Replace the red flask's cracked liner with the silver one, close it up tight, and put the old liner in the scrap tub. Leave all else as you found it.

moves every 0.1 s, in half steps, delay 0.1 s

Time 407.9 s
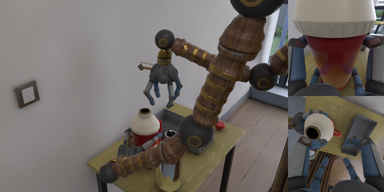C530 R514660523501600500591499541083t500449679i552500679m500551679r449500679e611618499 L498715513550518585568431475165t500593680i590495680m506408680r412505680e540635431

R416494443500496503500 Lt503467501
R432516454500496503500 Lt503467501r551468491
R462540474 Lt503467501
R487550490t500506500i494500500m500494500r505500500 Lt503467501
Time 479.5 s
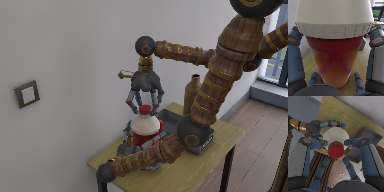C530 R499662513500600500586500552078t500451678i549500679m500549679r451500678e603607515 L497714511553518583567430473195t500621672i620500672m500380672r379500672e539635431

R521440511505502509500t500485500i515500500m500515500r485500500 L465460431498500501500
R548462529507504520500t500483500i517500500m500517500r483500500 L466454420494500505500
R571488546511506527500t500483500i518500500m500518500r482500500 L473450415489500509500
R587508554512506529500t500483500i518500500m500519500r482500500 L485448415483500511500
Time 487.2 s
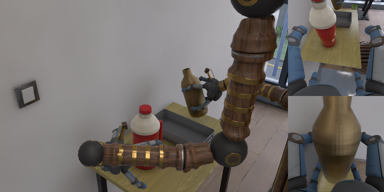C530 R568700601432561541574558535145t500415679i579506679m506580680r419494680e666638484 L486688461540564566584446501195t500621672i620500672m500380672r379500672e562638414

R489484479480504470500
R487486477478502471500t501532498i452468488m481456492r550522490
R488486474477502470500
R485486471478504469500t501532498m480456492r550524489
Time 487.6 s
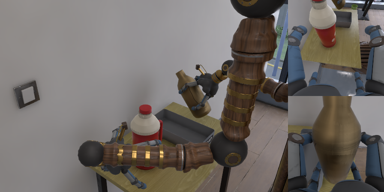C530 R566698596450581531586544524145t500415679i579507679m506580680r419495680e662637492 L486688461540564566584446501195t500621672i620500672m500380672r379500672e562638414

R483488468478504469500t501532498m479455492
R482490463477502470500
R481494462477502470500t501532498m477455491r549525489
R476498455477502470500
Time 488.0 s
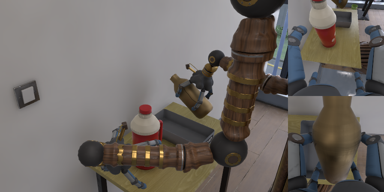C530 R562697589472594518595525515145t500416679i579507679m506580680r419495680e654634503 L486688461540564566584446501195t500621672i620500672m500380672r379500672e562638414

R472502451477502470500
R470508445477502470500t501532498i453468488m476455491r549527489
R467512437477502470500t501532499m475454491
R464516427478502471500t501532499r549528489
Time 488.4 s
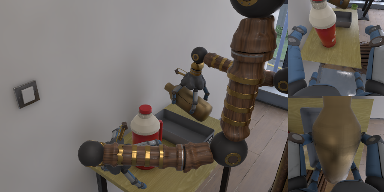C530 R556700577496600502599504511145t500416679i579507679m506580680r419495680e641628514 L486688461540564566584446501195t500621672i620500672m500380672r379500672e562638414

R460518422482502476500t501532498m474454490
R467516434488500484500t501532498m473454490r549529488
R480508457494500492500t501532498r549530488
R494502479t501532498m472454490
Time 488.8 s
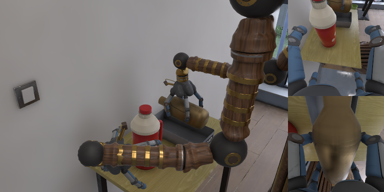C530 R549704562512599490599489510145t500416679i579507679m506580680r419495680e630623516 L485688461540564566584446501195t500621672i620500672m500380672r379500672e562638414

R501498492498500501500t502532498r549531488
Rt502532498m471454489
Rt502532498
Rt502532498m470453489
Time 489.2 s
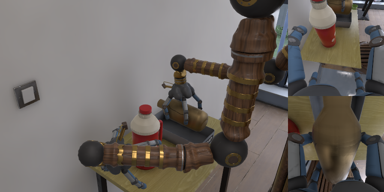C530 R548705560513599490599488510145t500416679i579507679m506581680r419495680e630623516 L486688461540564566584446501195t500621672i620500672m500380672r379500672e562638414

Rt502532498m469453489
R503494500t502532498
R504494499499500498500t502532498i454467488m468453489
Rt502532498
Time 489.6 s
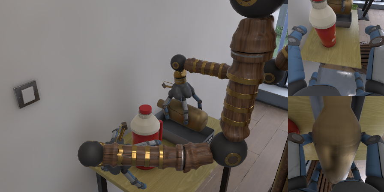C530 R549704560513599489599488510145t500416679i579507679m506580680r419495680e630623516 L486688461540564566584446501195t500621672i620500672m500380672r379500672e562638414

Rt502532498
Rt502532498
Rt502532498
R503500500t502532498
R501512502t502532498i453468488
R500528500t502532498
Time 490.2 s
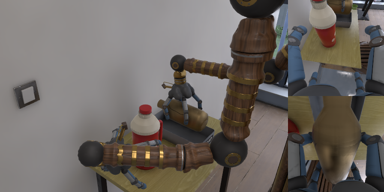C530 R549706560513598489599488510145t500416679i579507679m506580680r419495680e629623517 L486688461540564566584446501195t500621672i620500672m500380672r379500672e562638414

R500542500t502532498
R503552500t502532498
R503554500500500500500t502532499
R502554499t502532499
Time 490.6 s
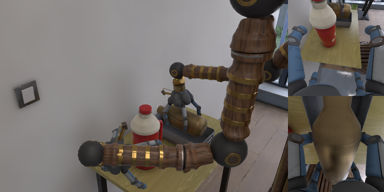C530 R548718561514598488599487510145t500416679i579507679m506581680r419495680e625620518 L486688461540564566584446501195t500621672i620500672m500380672r379500672e562638414

R498552501t502532498
R501544502t502518500i472482497m482472497r531517497
R503524500t500502500i497498500m498497500r503502500
R504508499t500499500i501500500m500501500r499500500
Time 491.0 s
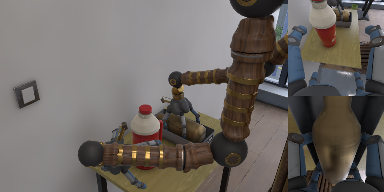C530 R548729561514598488599487510147t500415679i580507679m506581679r418495680e620617520 L486688461540564566584446501195t500621672i620500672m500380672r379500672e562638414

Rt500499500i501499500m500501500r499500500
Rt500498500i501498500m499501500r498501500
Rt500498500i501498500m499502500r497502500
Rt500493500i510495500m496509500r491504500
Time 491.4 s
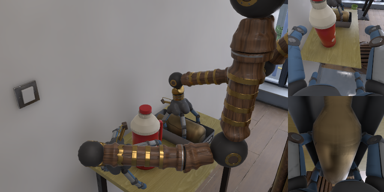C530 R548729561514598489599487510152t500412679i582508679m507583679r415494679e620617520 L486688461540564566584446501195t500621672i620500672m500380672r379500672e562638414

Rt500492500i514495500m495513500r488505500
R502498499i511494500m495508500r488506499
Rt500499500i504496500m497503499r496503499
R502496499t500502500i499498500r502501500
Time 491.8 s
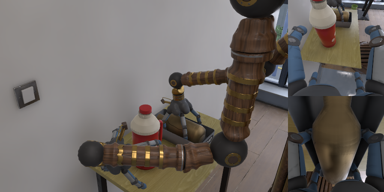C530 R548729561514598489599487510169t500405679i595501679m501594679r403500679e620617520 L486688461540564566584446501195t500621672i620500672m500380672r379500672e562638414

R503484500i499499500r503500500
R504468499m499500500e514506505
R505452496e520510503
R503444498500500503500e525516493
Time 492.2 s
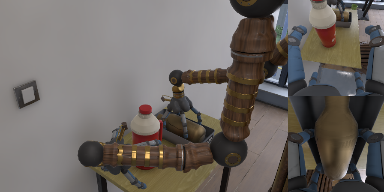C530 R548724561514598489599487510167t500406679i594500679m500593679r406500679e623618519 L486688461540564566584446501195t500621672i620500672m500380672r379500672e562638414

R504448499503500513500e545532480
R508456497507502522500e566544462
R512458496509502528500e573544451
R514456495512502531500
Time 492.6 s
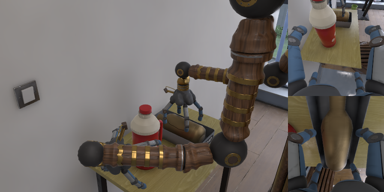C530 R548713561501600493600500509167t500406679i594500679m500593679r406500679e634626514 L486688461540564566584446501195t500621672i620500672m500380672r379500672e562639414

R515456493512502531500
R516454495512502531500
R516450495512502531500
R518446494510502530500
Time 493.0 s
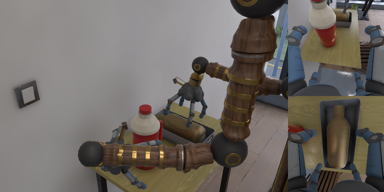C530 R550702560477597502597523509167t500406679i594500679m500593679r406500679e650634500 L486688461540564566584446501195t500621672i620500672m500380672r379500672e562638414

R521438494510502530500
R521438494509502528500
R516452495507502520500
R512468499504502512500
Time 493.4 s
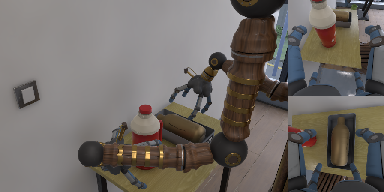C530 R554688559456589510590543510167t500406679i594500679m500593679r406500679e663638484 L486688461540564566584446501195t500621672i620500672m500380672r379500672e562638414

R504484499
R502496499501500502500
hold
hold
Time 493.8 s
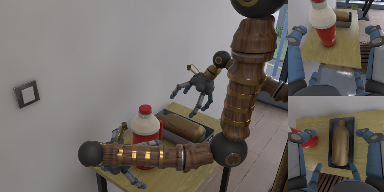C530 R554686559454588511588546510167t500406679i594500679m500593679r406500679e664638483 L486688461540564566584446501195t500621672i620500672m500380672r379500672e562638414

hold
hold
hold
hold
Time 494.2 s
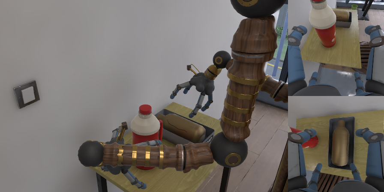C530 R554686559454588511588546510167t500406679i594500679m500593679r406500679e664638483 L486688461540564566584446501195t500621672i620500672m500380672r379500672e562638414

hold
hold
hold
hold
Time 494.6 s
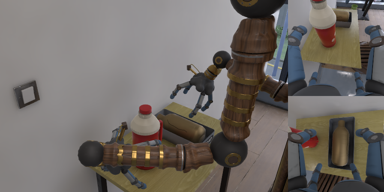C530 R554686559454588511588546510167t500406679i594500679m500593679r406500679e664638483 L486688461540564566584446501195t500621672i620500672m500380672r379500672e562638414

done
